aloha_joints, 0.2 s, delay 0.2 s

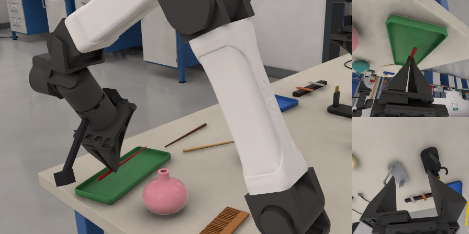R joints 1 27 73 83 91 0, 398 -295 916, -4 -2 -100, -2 100 -2, 75. L joints -21 25 95 56 56 -82, 439 386 835, 26 -49 -83, 88 47 0, 4. Camera -254 651 1206, 81 -47 -36, -52 -85 -5
[-0.372, 0.430, 1.662, 0.971, 0.985, -1.424, 0.06, 0.024, 0.473, 1.267, 1.443, 1.594, 0.005, 1.00]

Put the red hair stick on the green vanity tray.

[-0.356, 0.430, 1.726, 0.894, 1.006, -1.396, 0.00, 0.024, 0.473, 1.267, 1.443, 1.594, 0.005, 1.00]
